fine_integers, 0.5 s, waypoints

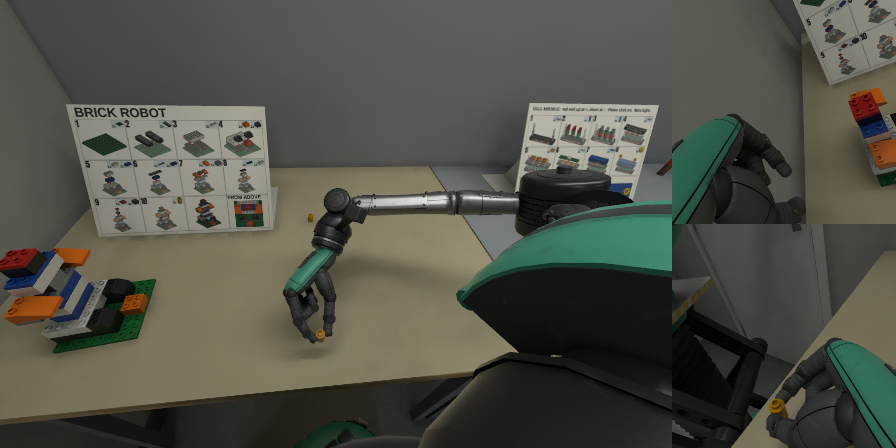R 261 -146 66, -76 14 -64, 17 98 1, 2, tips 15 36 124, 16 61 125, 6 45 63, -10 42 56, -22 42 50. L 491 308 244, -1 -1 -100, -100 9 1, 11, tips 15 -28 124, 15 -66 125, 6 -43 74, -10 -40 66, -21 -39 60. Base. Head -34 40. Camera 107 -48 491, 58 -43 -69, -56 -82 5
26053,-14569,6645,-1934,-22596,-1004,227,1498,3569,12413,1551,6066,12491,638,4526,6292,-980,4236,5577,-2220,4200,5049,49064,30772,24398,21056,-23126,56,1094,1537,-2846,12431,1540,-6557,12540,616,-4324,7382,-957,-3976,6632,-2135,-3880,5979,0,0,0,-6008,6967

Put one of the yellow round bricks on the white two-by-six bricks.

31570,-6736,8598,-8232,-21407,-3876,29,1715,5269,11825,1880,4420,11918,630,4479,6316,-989,4251,5566,-2188,4203,5038,49065,30764,24404,21058,-23128,55,1037,1534,-2854,12431,1526,-6556,12536,604,-4325,7339,-958,-3977,6642,-2094,-3885,5921,-6,-2,1,-5987,6968
